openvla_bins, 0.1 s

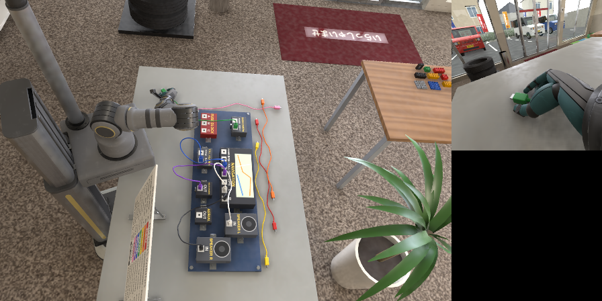R -303 -291 1515, -58 -25 77, 76 -51 41, 19, tips 13 18 104, 13 61 105, 5 37 62. Base. Camera 1184, 11 -51 -85

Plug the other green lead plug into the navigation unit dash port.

128 128 128 128 128 128 44 128 130 128 128 125 128 128 128 128 128 128 128
